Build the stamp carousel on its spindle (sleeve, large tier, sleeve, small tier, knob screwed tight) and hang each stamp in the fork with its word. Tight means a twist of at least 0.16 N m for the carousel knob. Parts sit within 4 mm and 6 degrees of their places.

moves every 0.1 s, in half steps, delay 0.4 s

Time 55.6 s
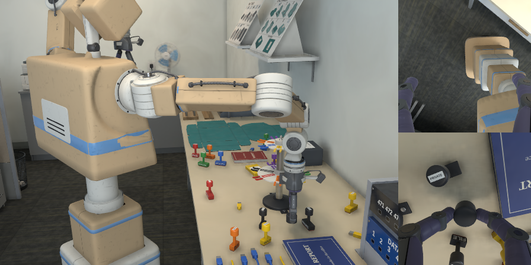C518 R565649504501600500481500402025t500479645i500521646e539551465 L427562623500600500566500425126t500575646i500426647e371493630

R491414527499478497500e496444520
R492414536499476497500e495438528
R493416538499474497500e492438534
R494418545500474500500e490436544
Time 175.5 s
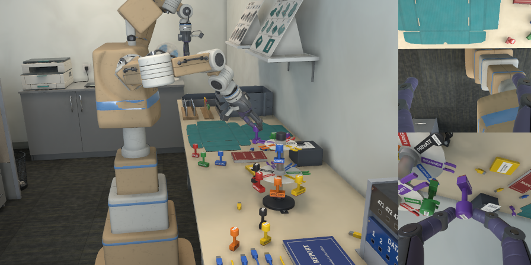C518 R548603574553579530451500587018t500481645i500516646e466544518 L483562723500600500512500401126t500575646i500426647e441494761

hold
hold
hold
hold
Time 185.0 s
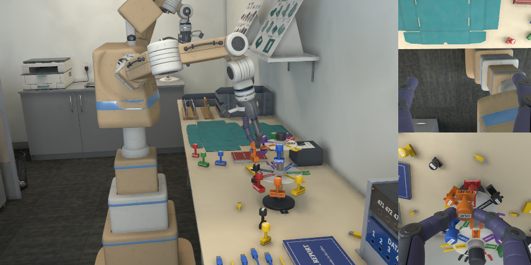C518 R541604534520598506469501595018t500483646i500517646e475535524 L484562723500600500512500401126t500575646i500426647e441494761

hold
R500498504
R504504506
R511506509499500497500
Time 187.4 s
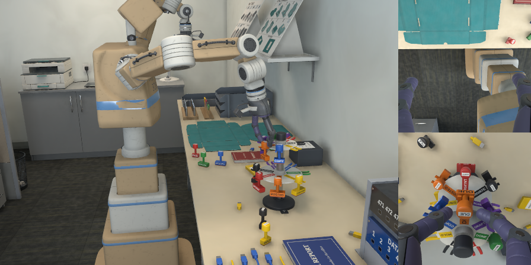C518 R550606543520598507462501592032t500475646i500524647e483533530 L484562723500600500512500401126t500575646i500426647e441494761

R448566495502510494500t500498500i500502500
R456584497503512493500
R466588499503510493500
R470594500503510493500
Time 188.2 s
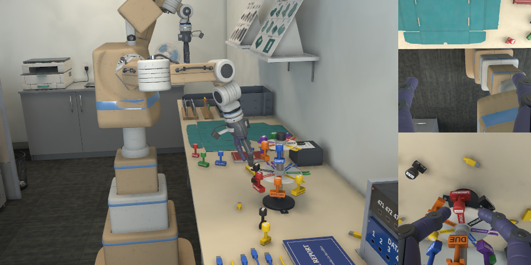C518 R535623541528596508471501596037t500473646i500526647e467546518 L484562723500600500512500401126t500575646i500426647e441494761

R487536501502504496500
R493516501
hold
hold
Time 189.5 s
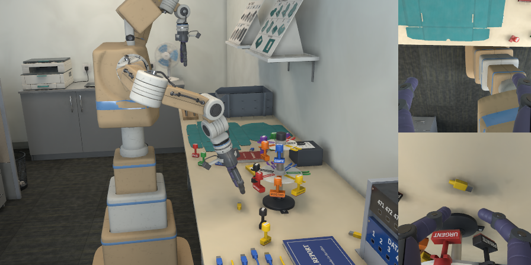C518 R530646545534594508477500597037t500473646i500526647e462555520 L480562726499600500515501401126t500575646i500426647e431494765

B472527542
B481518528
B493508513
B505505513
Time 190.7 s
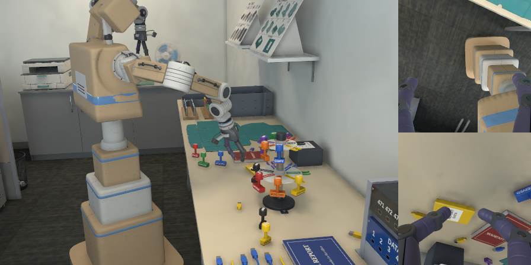C518 R535646614529594519444500583037t500473646i500526647e485555569 L424562766500600500549500413126t500575646i500426647e368494787

hold
hold
hold
hold
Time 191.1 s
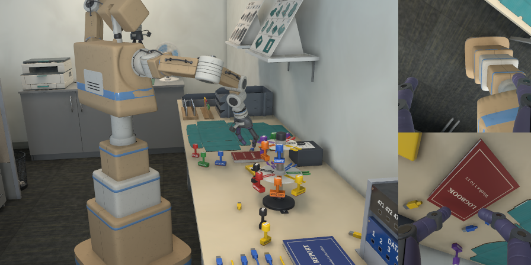C518 R553646658525594524429501571037t500473646i500526647e508555598 L414562787500600500564500423126t500575646i500426647e358494794

hold
hold
hold
hold
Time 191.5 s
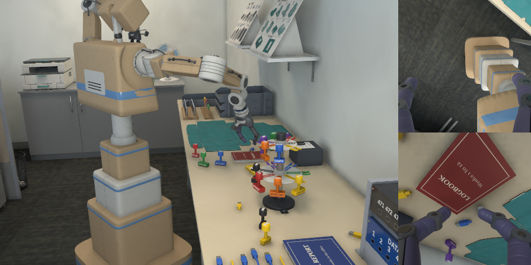C518 R553645661525594525428501569037t500473646i500526647e511555602 L412562787500600500566500425126t500575646i500426647e356494795

hold
hold
R516494513503504497500
R536492528504510495500
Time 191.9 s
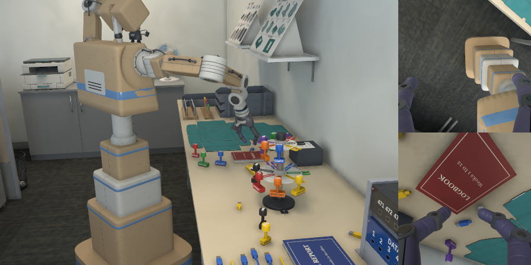C518 R553646661525594525428501569037t500473646i500526647e511555602 L413562788500600500566500425126t500575646i500426647e356494795

R559490546508516492500e533500544 Le502500501
R573488559509518489500
R580488564510520487500
R582484567511522485500
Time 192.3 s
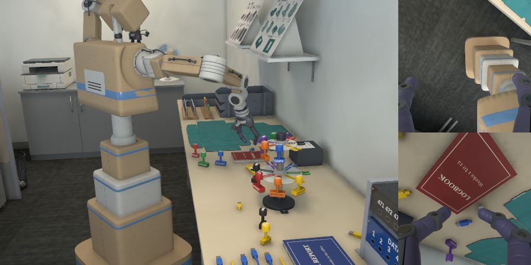C518 R555645662525593525429501570037t500473646i500526647e511555603 L413562787500600500566500425126t500575646i500426647e356494795

R583486565511522485500
R583486565509522484500
R581486564508522486500
R580486564508522486500e523508590
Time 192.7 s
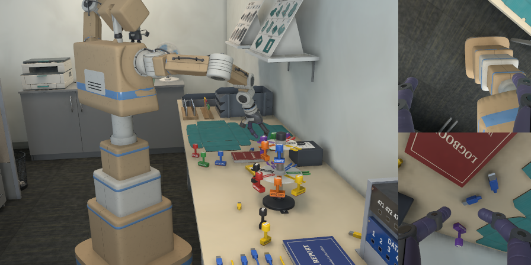C518 R570644674535590527438500579037t500473646i500526647e519555614 L413562788500600500566500425126t500575646i500426647e356494795

R565488551505518487500
R545490536503514488500
R525492519
hold
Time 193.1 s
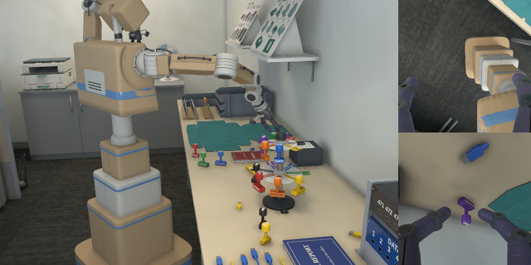C518 R585642686545585527449500586037t500473646i500526647e525556630 L413562788500600500566500425126t500575646i500426647e356494795

R499496497501500498500
R496496498
hold
R497498501
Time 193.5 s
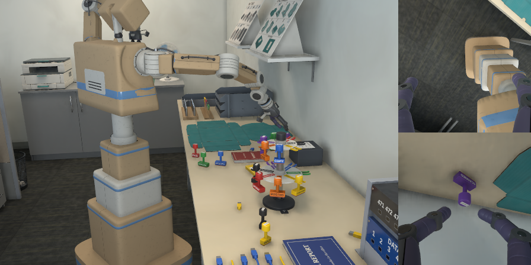C518 R598640696555580524460500592037t500473646i500526647e527558642 L413562788500600500566500425126t500575646i500426647e356493795

R502506501
R507516505
R516524509
R520530510t500505500i500495500
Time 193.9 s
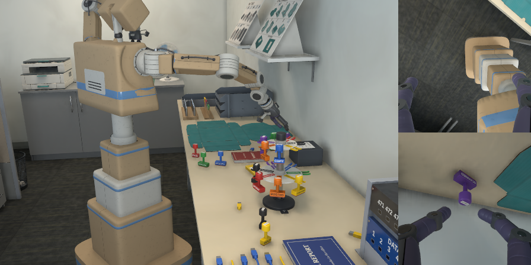C518 R598640696555580524460500592037t500473646i500526647e527558642 L413562787500600500566500425126t500575646i500426647e356493795

R518528510
R514524508t500505500i500495500
R507510505t500505500i500495500
Rt500505500i500495500
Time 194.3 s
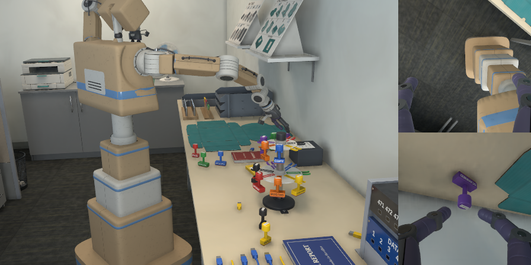C518 R601644697555580524460500592037t500473646i500526647e527561646 L413562788500600500566500425126t500575646i500426647e356493795

Rt500505500i500495500
Rt500500501i500495500
Rt500502499i500495498
Rt500506497i500491496
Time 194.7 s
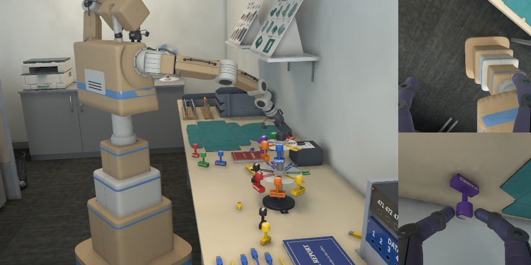C518 R604649699555580524460500592026t500478646i500521647e526566652 L413562788500600500566500425126t500575646i500426647e356493795

R496494498t500510496i500488495
R493482497
R488470497t500509497i500488496
R475458507500502500500
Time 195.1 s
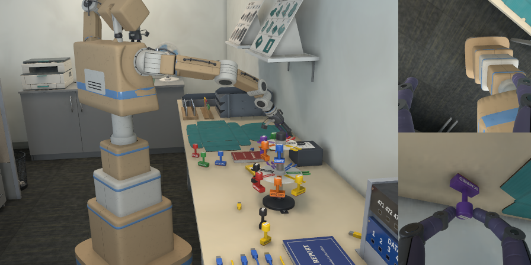C518 R604650699555580524460500592020t500481647i500518647e526566652 L413562788500600500566500425126t500575646i500426647e356493795

R462452519500508500500
R444454540500514500500
R434462555500518500500e502474531
R426468567500520500500e499480558
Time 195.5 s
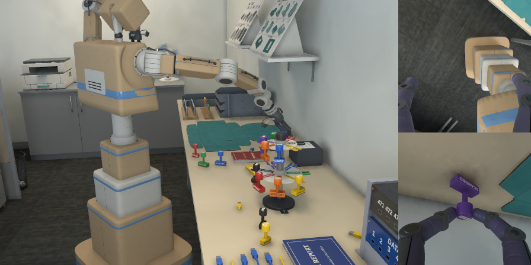C518 R603647699555580524460500592018t500482646i500517646e527564650 L413562788500600500566500425126t500575646i500426647e356493795

R425472570499522502500
R421472575499524502500
R422474573500524500500
R422474573500524500500
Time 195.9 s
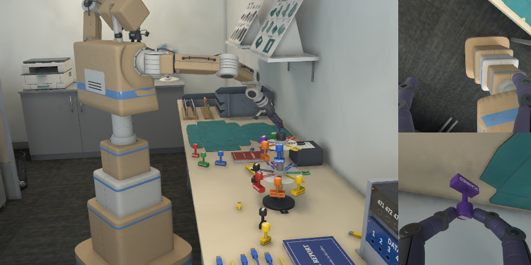C518 R593639706557580520468500595018t500482646i500517646e527558649 L413562787500600500566500425126t500575646i500426647e356493795

R422474573499524502500
R422474572499524502500e452486619
R427476565497524501500e444474618
R442478551498520499500e446476597
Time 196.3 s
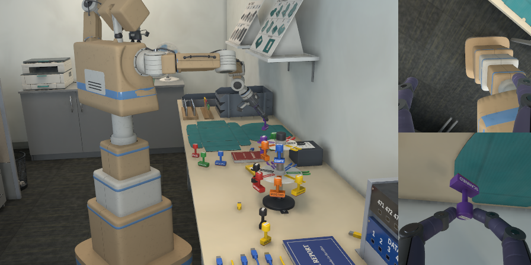C518 R578633720560580510484500599018t500482646i500517646e526555664 L413562788500600500566500425126t500575646i500426647e356493795

R455482540500514500500e455486570
R475490518e476494536
R490496502500502500500
hold
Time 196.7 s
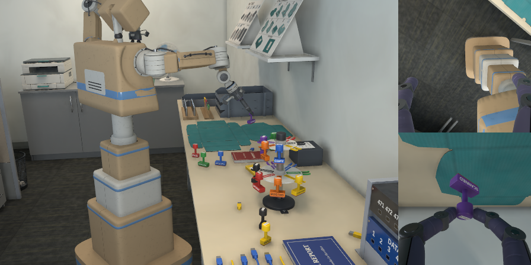C518 R562629734560580500500500600018t500482646i500517646e517553686 L413562788500600500566500425126t500575646i500426647e356494794

hold
hold
hold
R500498496
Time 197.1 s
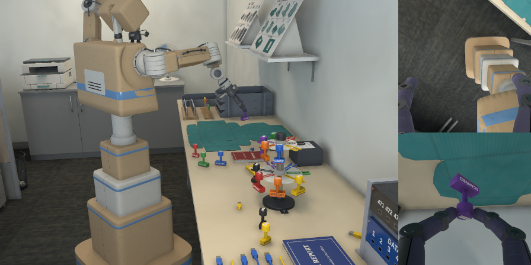C518 R556627739560580496507500600018t500482646i500517646e511550694 L412562788500600500566500425126t500575646i500426647e356494794

R502498494
hold
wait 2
B497499496
B488494484
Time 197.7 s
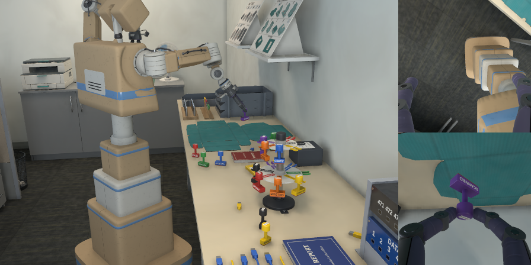C518 R557627739560580496507500600018t500482646i500517646e511550694 L412562788500600500566500425126t500575646i500426647e356494794

B475488467
B462482451
B452478439
B448476433
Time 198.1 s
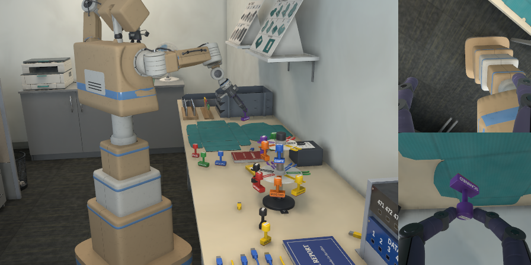C518 R557627739560580496507500600018t500482646i500517646e511550693 L413562788500600500566500425126t500575646i500426647e356494794

B450478436
B456480444
B466484456
B480490474
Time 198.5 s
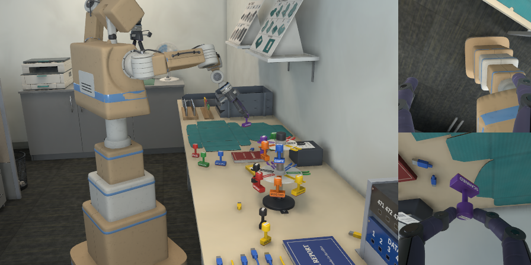C518 R554627704559580488520500598018t500482646i500517646e503550664 L418562771500600500555500417126t500575646i500426647e362494785

B494493486
B505488484
B513475469
B518461452
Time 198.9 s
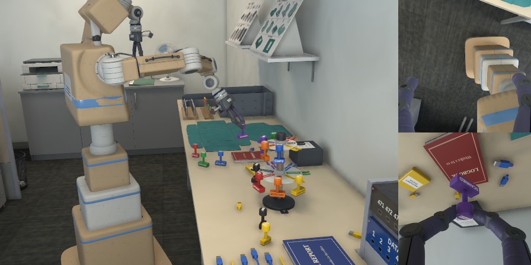C518 R544627660556580479535500593018t500482646i500517646e487551632 L420562749500600500541500409126t500575646i500426647e369494773

B522451441
B523447435
B522448435
B520454443
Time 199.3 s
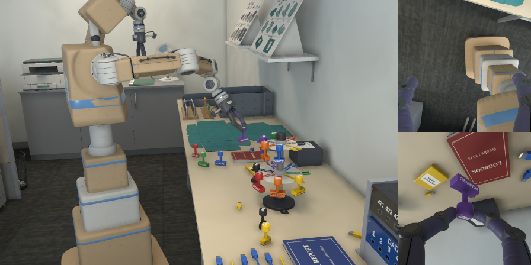C518 R546626647555579474541501591018t500483646i500517646e488551620 L428563744500600499535499406126t500575646i500426647e379494768

B515466457
B510479473
hold
hold
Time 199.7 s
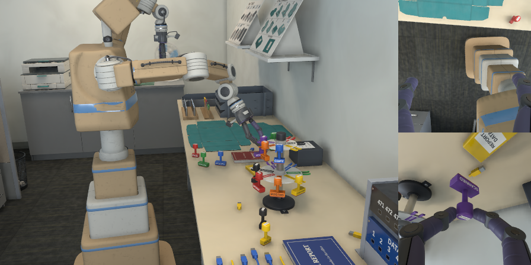C518 R556627606550580467555500583018t500482646i500517646e494550585 L455562719500600500520500402126t500575646i500426647e413494751

hold
hold
hold
hold
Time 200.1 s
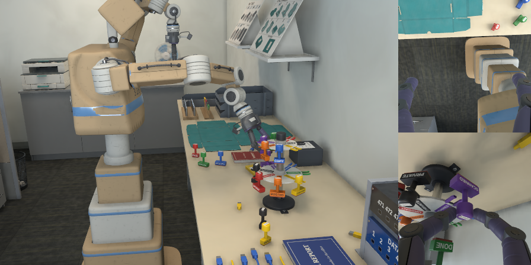C518 R559627578546580462564500577018t500482646i500517646e495550569 L470562702500600500509500400126t500575646i500426647e427494742

hold
hold
R498502495
R499510487499500497500
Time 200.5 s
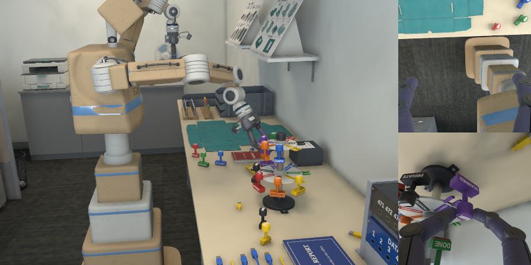C518 R558627579546580461564500577018t500482646i500517646e495550569 L470562703500600500509500400126t500575646i500426647e428494741

R501512477e501500487 Le506500496
R503510467501498498500e500494478
R503508462501498498500
R500508463501496498500
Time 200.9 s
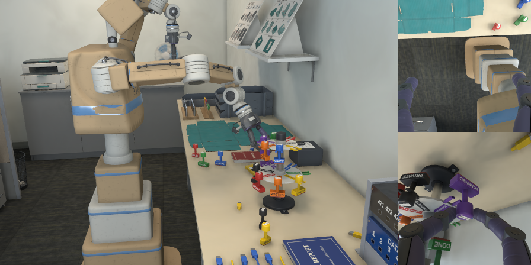C518 R558627579546580461564500577018t500482646i500517646e495551569 L469562703500600500509500400126t500575646i500426647e428494741

R490506472500486500500
R481500479500474500500
R472500484500466500500
R469498485500462500500
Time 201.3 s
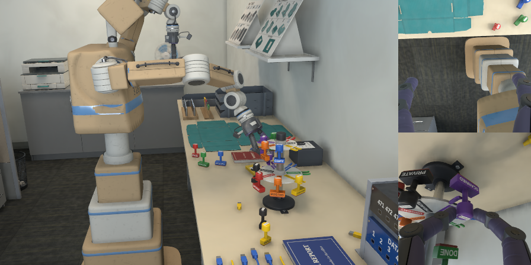C518 R560630573548579462563499578018t500483646i500517646e495550565 L470562703500600500509500400126t500575646i500426647e428493742

R469496485502460501500
R472496484502460501500
R474498480500460500500
R474498478500460500500
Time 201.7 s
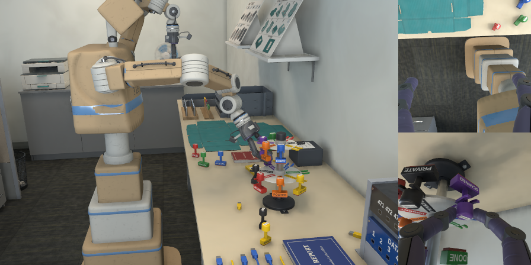C518 R558631569552579468553500585018t500483646i500517646e494549552 L470562703500600500509500400126t500575646i500426647e428494742

R476496479500462500500
R478496475500460500500
R480496476500460500500
R481498473500460500500
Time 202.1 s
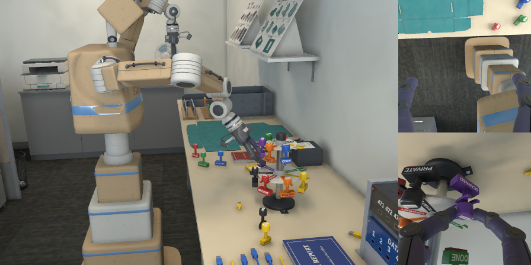C518 R551631565560579486523500597018t500483646i500517646e488546534 L470562703500600500509500400126t500575646i500426647e428494742

R486496472500460500500
R486496470500458500500
R488496471500460500500e452524458
R488498471500460500500
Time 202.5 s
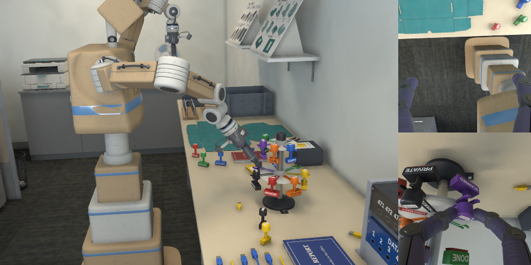C518 R547631561561579503495500600018t500483646i500517646e478547519 L470562703500600500509500400126t500575646i500426647e428494742

R492498468500460500500
R495496470501460498500
R497496471500460500500
R497496471500460500500
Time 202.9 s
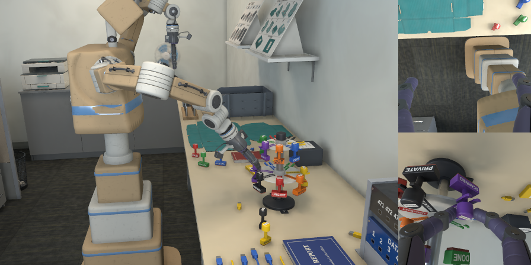C518 R545631556558579521467499594018t500483646i500517646e467550508 L470562703500600500509500400126t500575646i500426647e428494742

R501496472500460500500
R502498470498460499500
R505498472498460499500
R506498474500462500500
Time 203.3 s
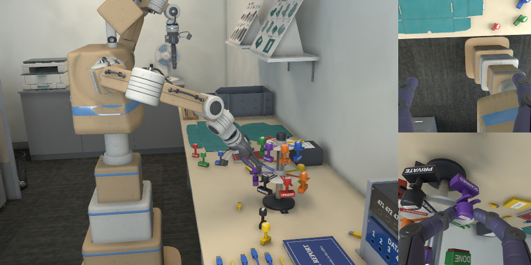C518 R544632549549579537441499581018t500483646i500517646e462552504 L470562703500600500509500400126t500575646i500426647e428494741

R506498481499468502500
R504500484500474500500
R501502492
R498502499t500506498i500491497
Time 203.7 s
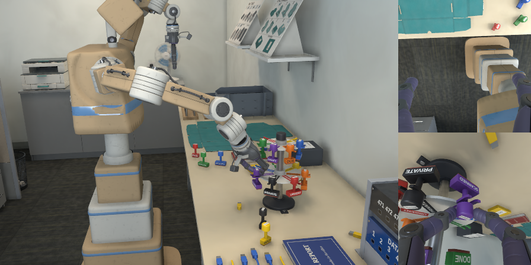C518 R544632544539579548423499563018t500483646i500517646e466552507 L470562703500600500509500400126t500575646i500426647e428494741

Rt500502499i500497499
Rt500499500i500501500
Rt500497500i500503500
Rt500495500i500505500
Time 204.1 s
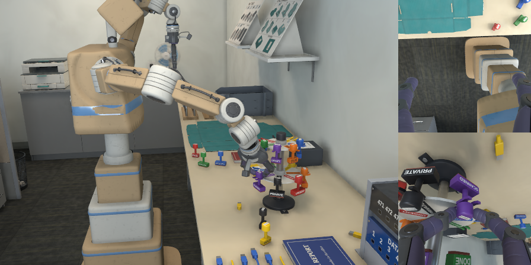C518 R546632540527579555411499545018t500483646i500517646e472552512 L470562703500600500509500400126t500575646i500426647e428494741

Rt500494500i500505500
Rt500496500
hold
hold
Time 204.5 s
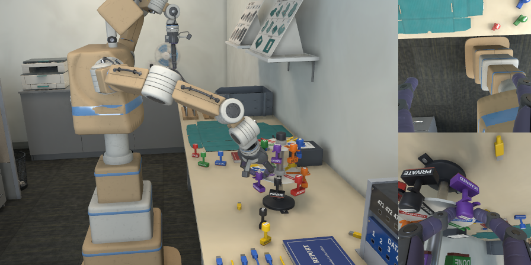C518 R546633540527579555411499545022t500481646i500519647e472553512 L470562703500600500509500400126t500575646i500426647e428494741

R497494503
hold
hold
hold
R490490492
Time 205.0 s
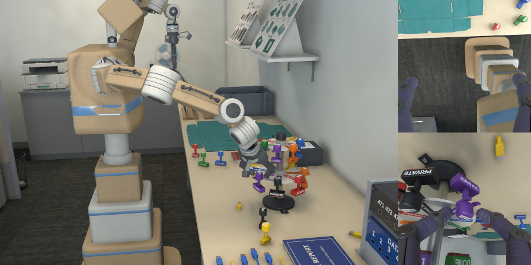C518 R546633540527579555411499545032t500475646i500524647e472553512 L470562703500600500509500400126t500575646i500426647e428494741

R482484482
R468472482500498500500e477494482
R457462495500496500500t500498500i500502500
R443450517498494499500
R435444540i500502500
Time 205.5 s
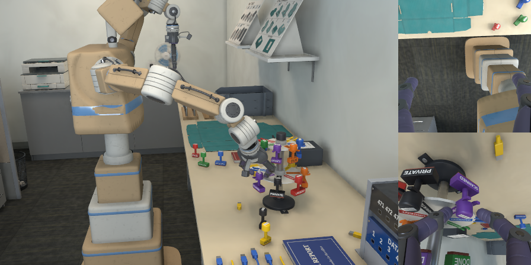C518 R545632539527579555411499545032t500475646i500524647e471552512 L470562703500600500509500400126t500575646i500426647e428494741

R432446558499494502500t500499500
R436454569501492503500
R444472581501492503500
R455492592500492500500
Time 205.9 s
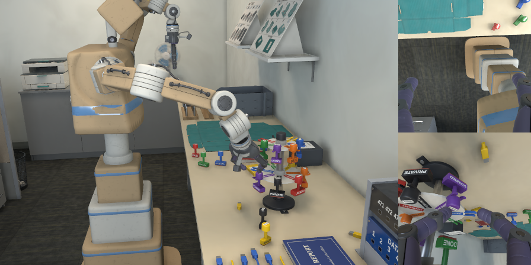C518 R537625538527579555410500544035t500474646i500525647e463549505 L470562703500600500509500400126t500575646i500426647e428494741

R463508597500492500500
R467516603502494501500
R469520606502494501500
R469520604500494500500e546494526
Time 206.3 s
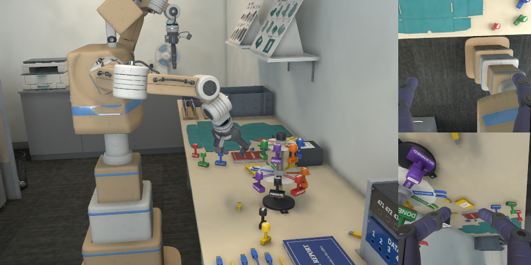C518 R524617551524579556408500540037t500473646i500526647e453548500 L469562703500600500509500400126t500575646i500426647e428494741

R469520604500494500500
R469520604500494500500
R467522603500492500500
R468520602501492498500
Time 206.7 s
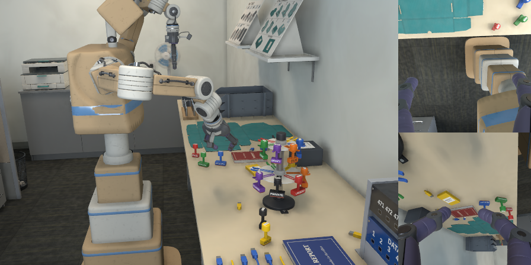C518 R518620569522579557407500536037t500473646i500526647e457549502 L470562703500600500509500400126t500575646i500426647e428494741

R469520604503494499500e565510562
R469520604502494501500e568510572
R467522603500494500500e566514580
R471520601501494498500e558514585
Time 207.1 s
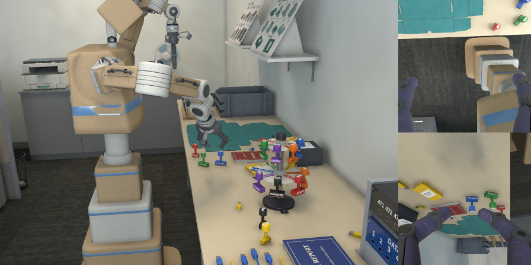C518 R510625593518580557405500531037t500473646i500526647e469548510 L470562703500600500509500400126t500575646i500426647e428494741

R468522602500494500500
R470520602500494500500
R470520602500494500500
R469520600501494498500
